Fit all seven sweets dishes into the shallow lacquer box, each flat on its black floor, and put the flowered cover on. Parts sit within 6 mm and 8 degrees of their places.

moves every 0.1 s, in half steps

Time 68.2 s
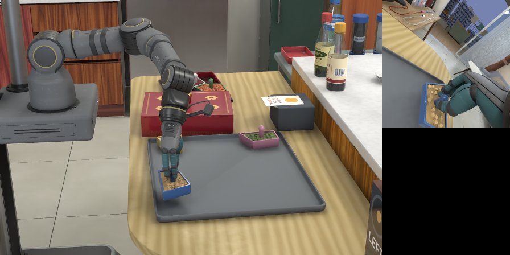C522 R486660582500600500474500403007t513527604i520546606m506547605e461606681

R509378564500472500500e481422565
R512408602500454500500t501511497i499495498m499494498e468414599
R518446633500440500500e453416624
R521476651500432500500e437418627
R521492659502428502500
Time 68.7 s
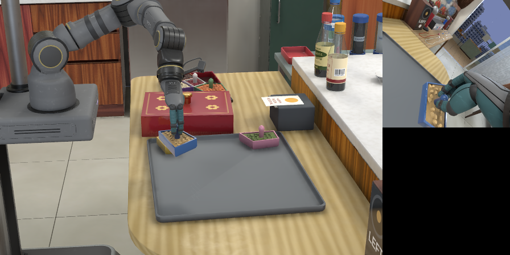C522 R489642602501600499505499400006t513527604i520546605m505547606e454589701

R523500661502428502500
R523502661502428502500
R523500659500428500500
R523500659500426500500e392434545
R523500659500426500500
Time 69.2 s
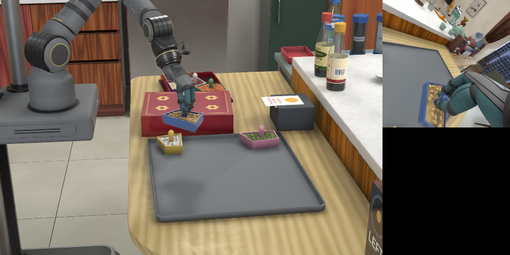C522 R493642636501600499555499416006t513528604i520546605m505547606e433573718

R523500661502426502500
R523500661502428502500
R525500659502428502500
R525498659502428500500
R525498659502426500500
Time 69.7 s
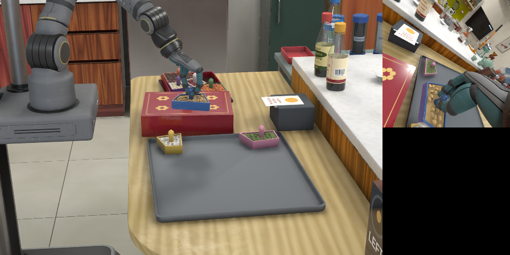C522 R498643669500600499589500455006t513528604i520546605m505546606e414563718

R523498661502426500500e460472462
R525498659502426500500
R525498661502426500500
R525498659502428500500
R525496659500428500500
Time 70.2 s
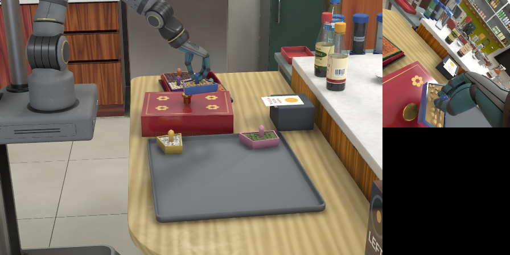C522 R503643702500600500600500506006t514528604i520546605m505546606e409559710

R525496659502428500500e530510505
R525496661502426500500e539520522
R525498661502426500500t500510497m500494497
R525498661502426500500
R525498661502426500500
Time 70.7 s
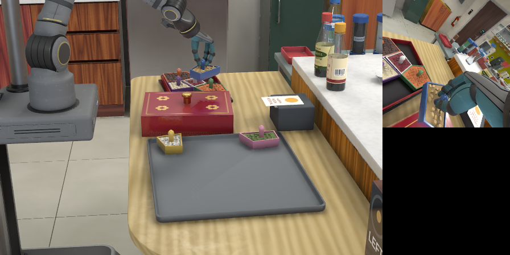C522 R508642736500600499583501555006t514528604i520546605m505546606e417562714

R525500659502426500500
R527500659502426500500e568568551
R527502659502428500500e576582551
R524518649502432502500e580596547
R520546631502440502500e582608537
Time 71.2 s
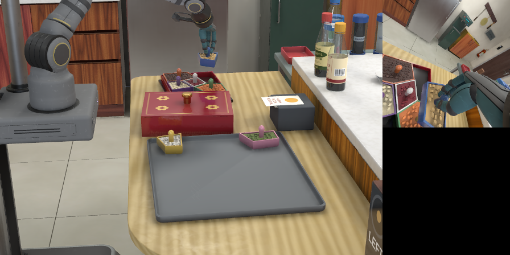C522 R513643769501600499544501590006t514528604i520546605m505546606e430576724

R514572597502454502500
R511586560502472502500
R507578526
R504560506502496500500
R502536500
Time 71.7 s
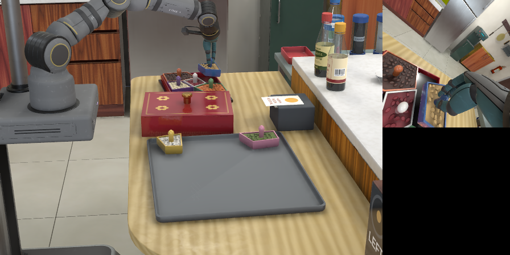C522 R515657783500600499524501597006t514528604i520546605m505546606e440592728

R500518498
hold
hold
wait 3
R500496496
hold
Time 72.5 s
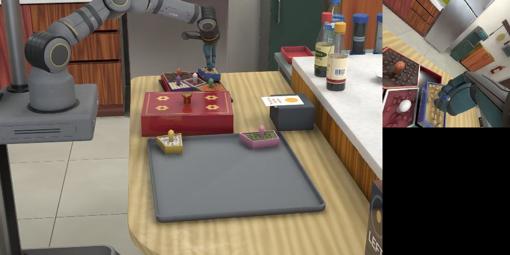C522 R515660783500600500524500597006t514528604i520546605m505546606e441593728

R500496496
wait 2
R500498496502496498500
R498502496506488494500
R498504496508486492500
R498508496
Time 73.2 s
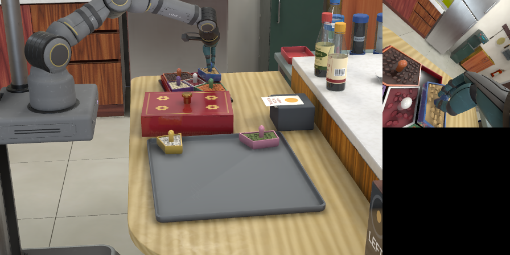C522 R514660782502600501521498598006t514528604i520546605m505546606e441592728

R498508498
R500510498
R500510498t499510497
R500510498
R500510498
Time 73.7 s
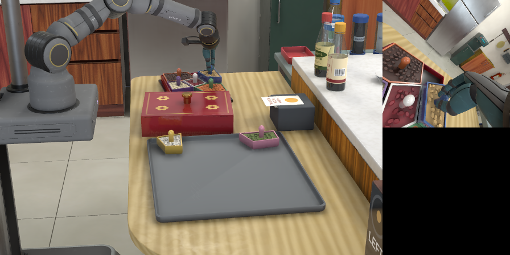C522 R514663782504600503518496598006t513528604i520546605m505546606e441592727

R500512498
R500512498
R500512498
R500510498
R500510498
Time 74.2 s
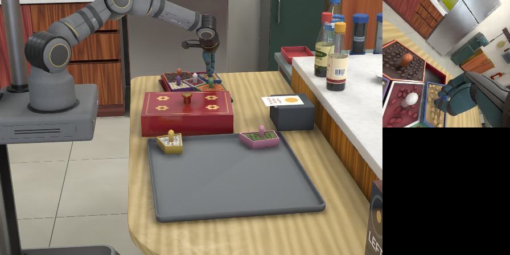C522 R514666782504600503518496598006t513528604i520546605m505546606e442594727

R500510498
R500510498
R500508498
R500504498
hold
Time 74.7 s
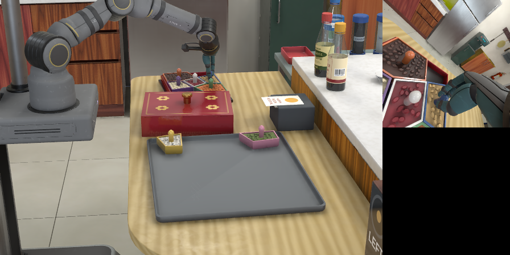C522 R514668782504600503518496598006t513528604i520546605m505546606e442595728

hold
Rt500507498i499497499m500495497
Rt500502499i500499499m500498499
R500496498t500499500i500501500m500501500
Rt500499500i500501500m500501500
Rt500499500i500502500m500502500
R500492498t500498500i500503500m500503500
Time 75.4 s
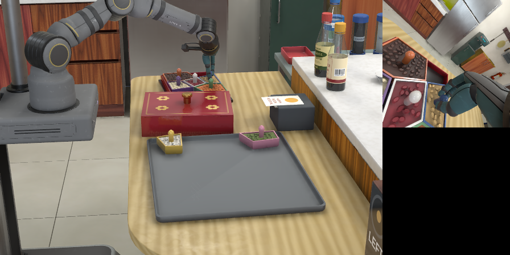C522 R514668782504600503518496598010t513525605i521548605m505548606e442594728

R500482498t500494500i500508500m500508500
R500468498t500490500i500513500m500513499
R500440496t500487500i500516500m500515499
R500416490500504500500t500491500e480462497
R502410458500522500500t500496500i499506500e464436492
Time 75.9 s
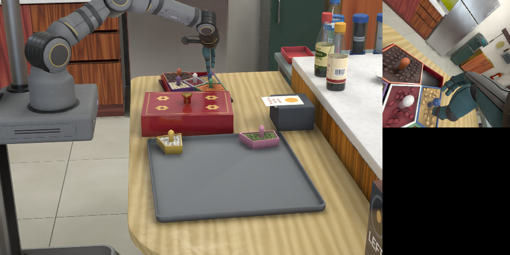C522 R514660782504600503518496598038t513513605i521564605m505564605e441591727

R503424422500544502500e449418484
R501452390502562504500e441410475
R499476374502570504500e441418471
R494492366502574504500e443430470
R490498364500576504500
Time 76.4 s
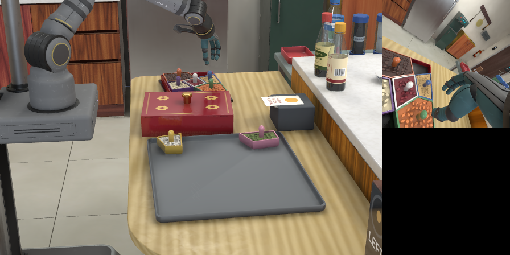C522 R514650762504600503555495583041t513513605i520566605m505566605e430574722

R486500362500576504500
R484500363500576504500
R480500361500576504500
R476500361500576504500e453468480
R472500359500574502500e453476488
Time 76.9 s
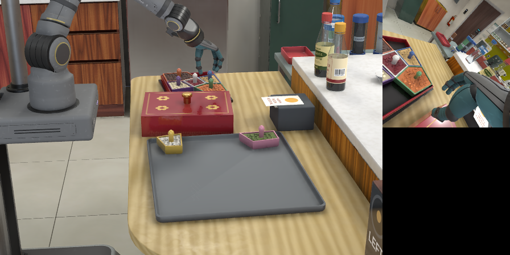C522 R511650733502600502591497542041t513513605i520566605m505566605e420564715

R470500359500574502500
R466500357498574502500
R464500357498576504500
R458500356498576504500
R456498356498576502500e477530563
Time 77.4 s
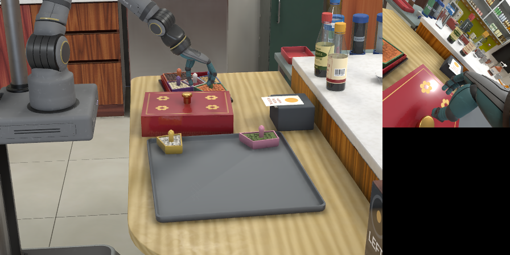C522 R503650704501600502599499490041t513513605i520566605m505566605e411562717

R452498354498576502500e487540569
R448496352498576502500e501548570
R444496352498576502500e517552561
R439498350498576502500e532554553
R440508356498572502500
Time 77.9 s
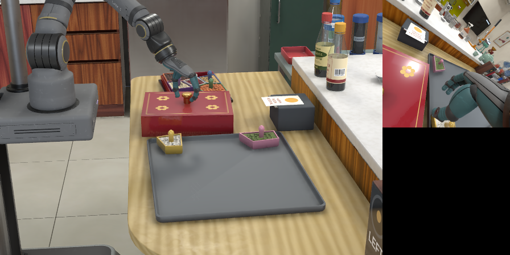C522 R492650674501600501580500440041t513513605i520566605m505566605e412570729

R442522368498566502500
R456544402498550502500
R471560437498532502500
R487560471
R495546488
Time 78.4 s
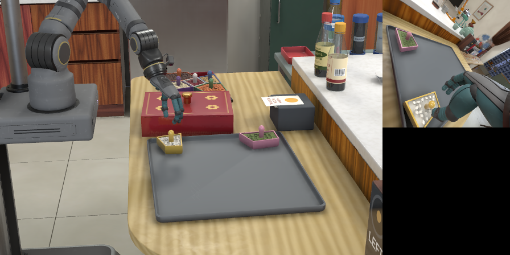C522 R483658655500600501555501417041t513513605i520566605m505566605e423576729

R500526496
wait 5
R502500500
hold
hold
R500512500t500506500i500495500m500495500
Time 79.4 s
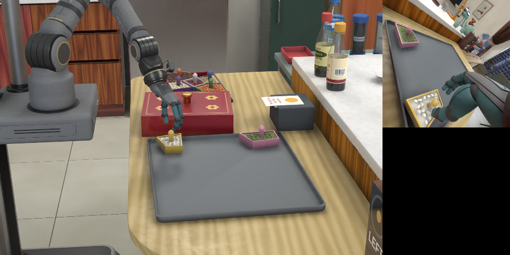C522 R483662655500600500555500417041t513513605i520566605m505566605e424575728

R500522500
R500534500i500495500
R502536500t499505500i500495500m500495500
R502534498t499505500i500495500m500495500
R502528498i500495500
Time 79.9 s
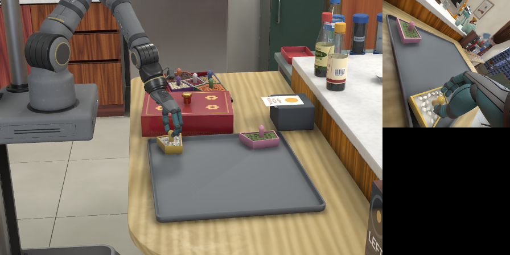C522 R483667655500600500555500417028t513519605i520559605m505559605e427574724

Rt500505500i500494500m500495500
R500508500t500505500i500495500m500495500
Rt500505500i500494500
Rt500505500i500494500m500495500
Rt500506500i500494500m500495500
